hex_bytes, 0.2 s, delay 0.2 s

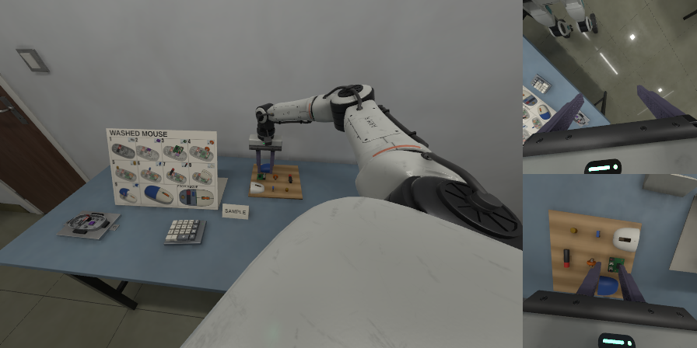R 17 491 615, 0 100 0, -100 0 8, 42. L -550 132 -64, 0 100 0, -61 0 -79, 128. Base. Head -52 40. Camera 552, 0 64 77, 100 0 0

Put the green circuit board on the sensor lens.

7F98178567FF7E37E4D9D800800800800800800000800800800800800
